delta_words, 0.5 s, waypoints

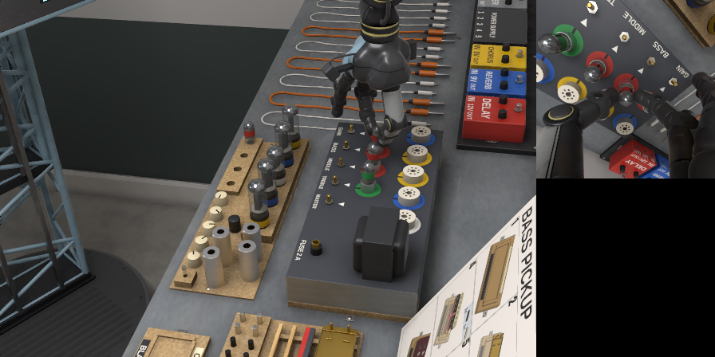R 137 768 1169, 0 100 0, -38 0 92, 18, tips 0 -21 175, 30 95 176, 0 20 178, -30 95 176. Camera 867, -4 59 80, 100 7 0

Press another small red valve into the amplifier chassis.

R left 20 up 38 away 10 cw 3 open 9t500494500i500515492m500503499r500514493
